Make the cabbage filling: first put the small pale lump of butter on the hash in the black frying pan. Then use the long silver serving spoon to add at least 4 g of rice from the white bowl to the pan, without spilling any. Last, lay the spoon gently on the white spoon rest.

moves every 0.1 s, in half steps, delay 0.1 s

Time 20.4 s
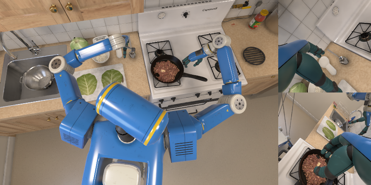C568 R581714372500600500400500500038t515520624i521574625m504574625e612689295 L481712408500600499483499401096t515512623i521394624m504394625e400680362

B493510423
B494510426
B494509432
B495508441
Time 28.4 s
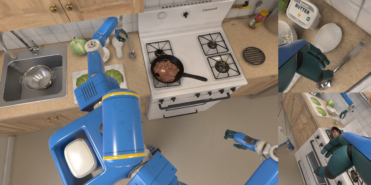C568 R614714265500600500433500574038t515520624i521574625m504574625e581689192 L466762471563577499577437513016t515469625i521437625m504437625e430698395

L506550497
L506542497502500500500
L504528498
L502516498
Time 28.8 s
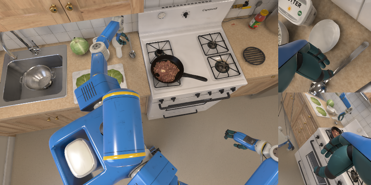C568 R614714265500600500433500574038t515520624i521574625m504574625e581689192 L467773471564577499576437514016t515469625i521437625m504437625e435702395

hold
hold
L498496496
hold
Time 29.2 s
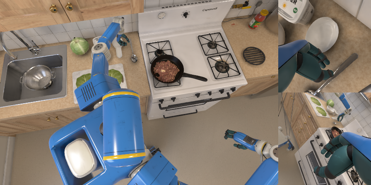C568 R614714265500600500433500574038t515520624i521574625m504574625e581689192 L468774471564577499577437514016t515469625i521437625m504437625e436703395

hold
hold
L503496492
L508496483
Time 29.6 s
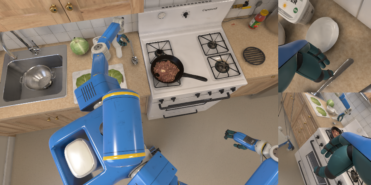C568 R614714265500600500433500574038t515520624i521574625m504574625e581689192 L468774471564577499577437514016t515469625i521437625m504437625e435703395

L513498469
L518498459500502500500
L520496454
L522496454
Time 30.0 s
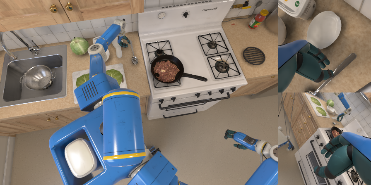C568 R614714265500600500433500574038t515520624i521574625m504574625e581689192 L471775465563577499577437513016t515469625i521437625m504437625e426704393

L517496463
L510496475
L505498486
hold
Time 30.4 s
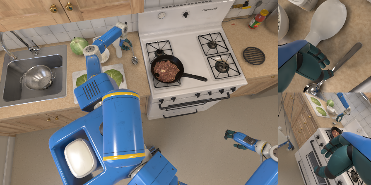C568 R614714265500600500433500574038t515520624i521574625m504574625e581689192 L474775459563577499577437513016t515469625i521437625m504437625e422704391

L500498496500502500500
L498496498
hold
hold
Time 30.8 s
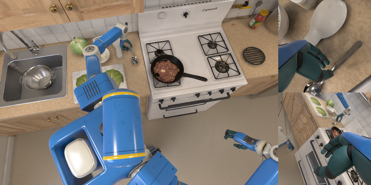C568 R614714265500600500433500574038t515520624i521574625m504574625e581689192 L474775459563577498577437512016t515469625i521437625m504437625e422704391

hold
hold
L498494496
hold
L498494496
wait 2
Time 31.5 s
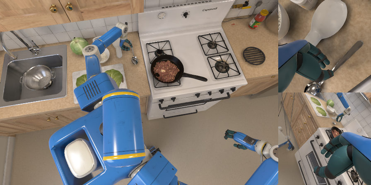C568 R614714265500600500433500574038t515520624i521574625m504574625e581689192 L474774459563577498577437512016t515469625i521437625m504437625e422703391

hold
L501498490500498498500
L503498484498496498500
L506498480
L506498482500496500500
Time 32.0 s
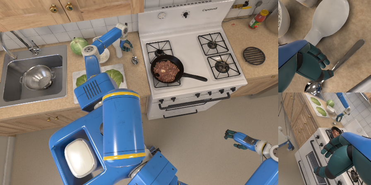C568 R614714265500600500433500574038t515520624i521574625m504574625e581689192 L475774456564577499576437514016t515469625i521437625m504437625e420703391

L503500486
hold
L498496498
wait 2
L502500498
